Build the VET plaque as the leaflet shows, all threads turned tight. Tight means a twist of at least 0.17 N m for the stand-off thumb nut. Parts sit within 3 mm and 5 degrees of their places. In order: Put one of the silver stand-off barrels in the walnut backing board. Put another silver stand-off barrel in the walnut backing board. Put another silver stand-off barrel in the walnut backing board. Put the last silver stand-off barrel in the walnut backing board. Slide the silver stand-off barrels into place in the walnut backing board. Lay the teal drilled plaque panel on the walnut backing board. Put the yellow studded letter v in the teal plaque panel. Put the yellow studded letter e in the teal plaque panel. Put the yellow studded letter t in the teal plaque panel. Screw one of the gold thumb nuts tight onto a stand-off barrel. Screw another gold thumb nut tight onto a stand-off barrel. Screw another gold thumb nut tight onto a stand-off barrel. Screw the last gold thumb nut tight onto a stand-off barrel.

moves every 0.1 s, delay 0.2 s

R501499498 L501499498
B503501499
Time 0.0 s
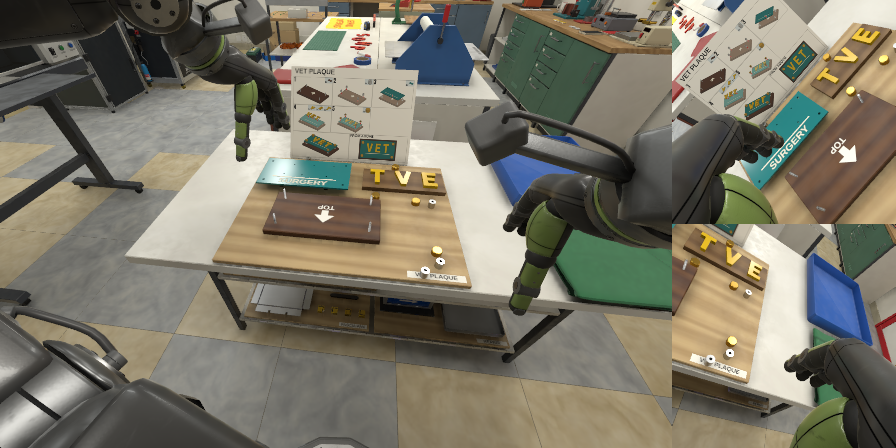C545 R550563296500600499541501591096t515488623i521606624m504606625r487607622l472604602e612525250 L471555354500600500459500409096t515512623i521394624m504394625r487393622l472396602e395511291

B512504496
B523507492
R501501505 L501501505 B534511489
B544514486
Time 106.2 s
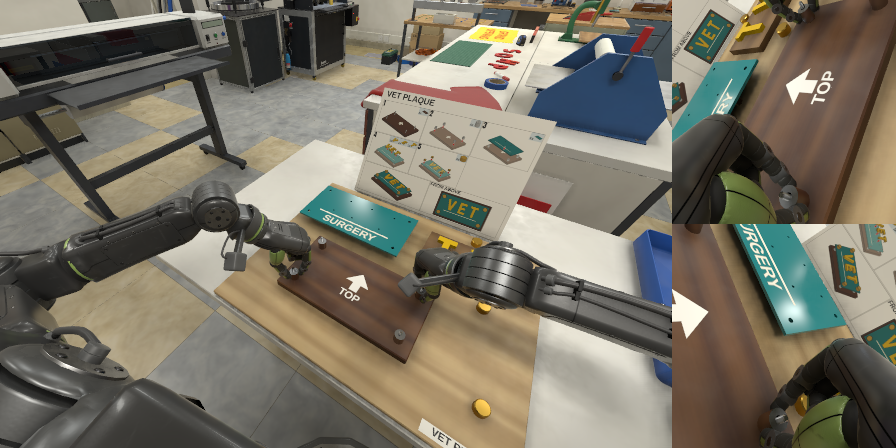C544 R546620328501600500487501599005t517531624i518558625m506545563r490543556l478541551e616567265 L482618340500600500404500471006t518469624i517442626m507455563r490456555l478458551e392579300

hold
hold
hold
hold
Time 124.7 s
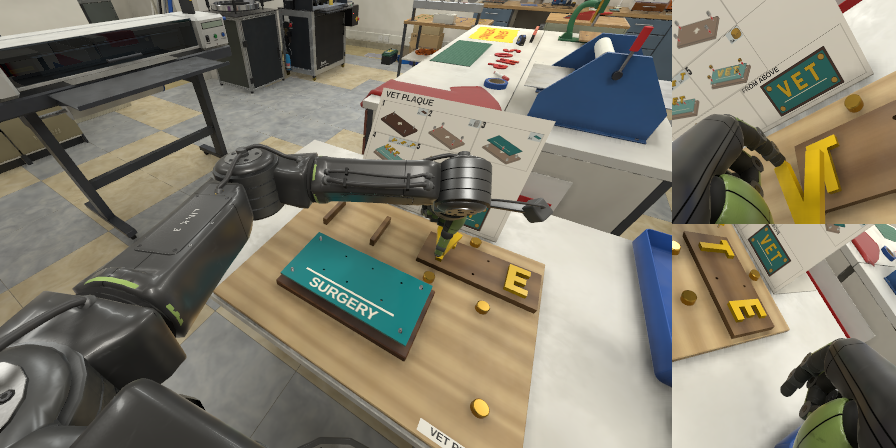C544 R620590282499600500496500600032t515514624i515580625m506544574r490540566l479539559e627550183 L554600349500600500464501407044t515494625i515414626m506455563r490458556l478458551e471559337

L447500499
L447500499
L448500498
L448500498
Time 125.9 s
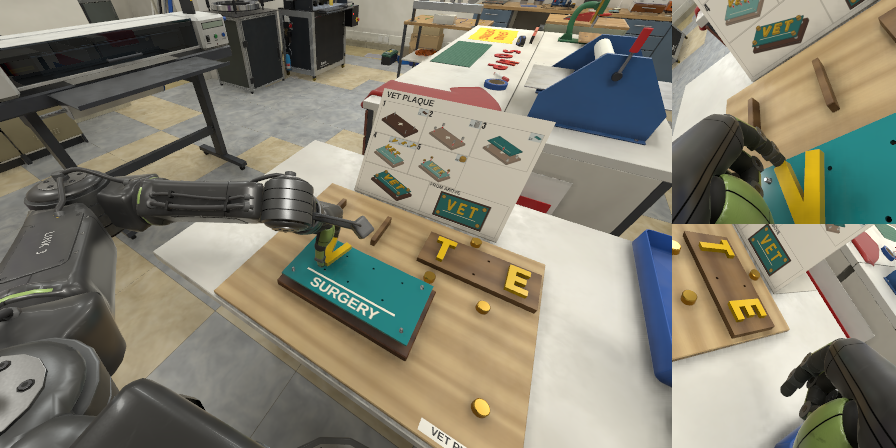C544 R621590282500600500496500600032t515514624i515580625m506544574r490540566l479539559e628550183 L499608348500600500465500406044t515494625i515414626m506455563r490458556l478458551e414562327

hold
hold
L499501499500501500500
L499503499
L498505500499501500500
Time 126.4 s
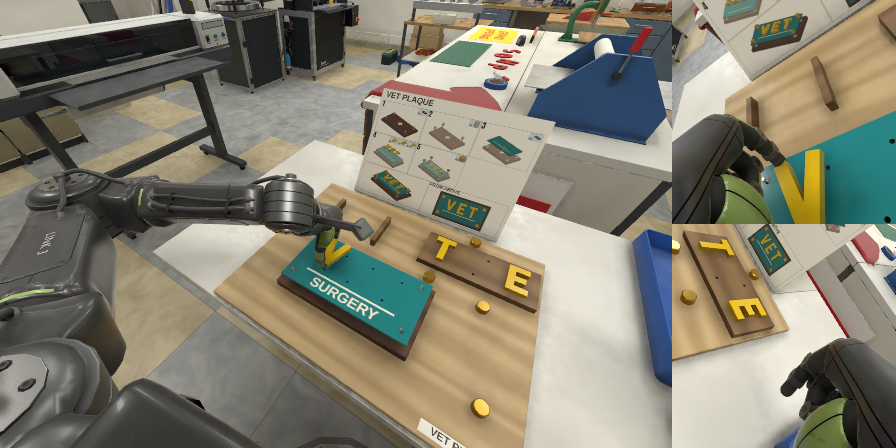C544 R621590282499600500496500600032t515514624i515580625m506544574r490540566l479539559e627550183 L499608348500600500465500406044t515494625i515414626m506455563r490458556l478458551e413563327

L499505500
L499505499
L499504499
L499504499
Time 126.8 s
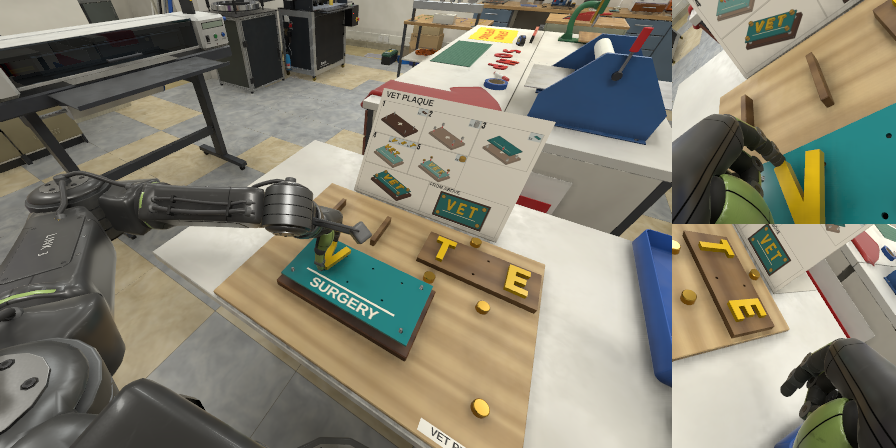C544 R621590282499600500496500600032t515514624i515580625m506544574r490540566l479539559e627550183 L499610348500600499464499407044t515494625i515414626m506455563r490458556l478458551e413563326

L499505500
L499504500
L499503499
hold
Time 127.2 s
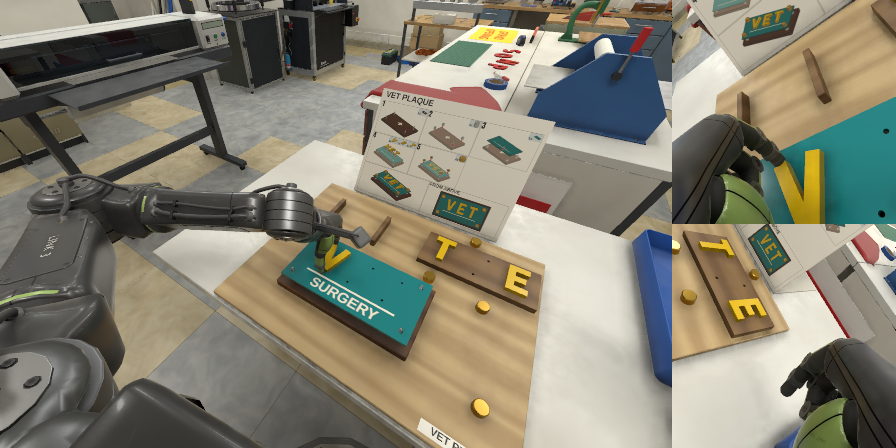C544 R621590282499600500496500600032t515514624i515580625m506544574r490540566l479539559e627550183 L499613348500600499464499407044t515494625i515414626m506455563r490458556l478458551e413565326

L499501499
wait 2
Rt500494500i500506500 Lt500487500i501512500r500499500
Rt500485500i500515500 Lt500496500i500504500r500499500
Lt500501500i500499500r500501500
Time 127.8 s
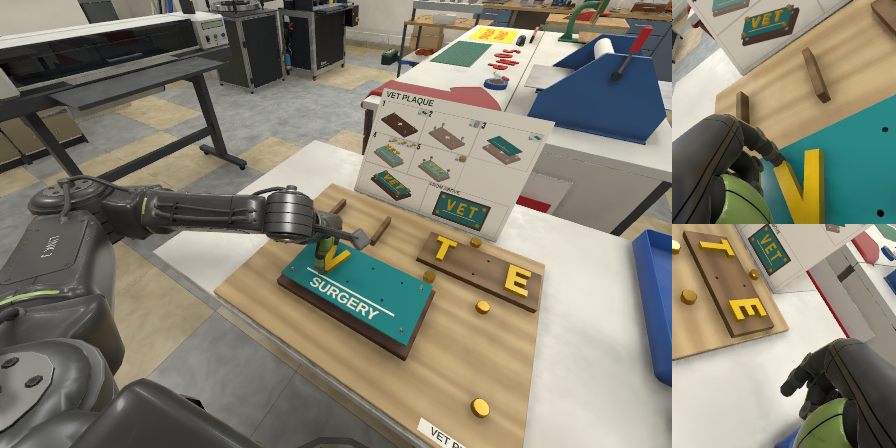C544 R621590282499600500496500600033t515514624i515580625m506544574r490540566l479539559e627550183 L499613348500600500464500407044t515494625i515414626m506455563r490458556l478458551e413565326

Ri500508500 Lt500503500i500497500r500501500
Lt500505500i500495500
Lt500511500i500488500m500501505r500501504l500501501
Lt500508500i500487499m500502507l501502505
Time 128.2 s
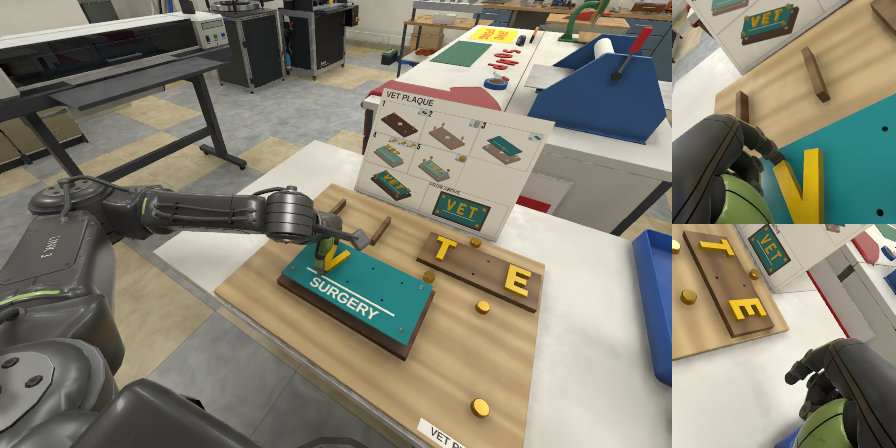C544 R621590282499600500496500600054t515500624i515594625m506544574r490540566l479539559e627550183 L499614348500600500464500407048t515497624i515412626m506455563r490458556l478458551e413565326

Lt500504500i501491499m500501508r500501507l500501504
Li500499500m500500506l500501503
Lt500499500i500503501m500499505r500500505l500501505
L499498500t500492501i500510502m500499501r500500502l501501503
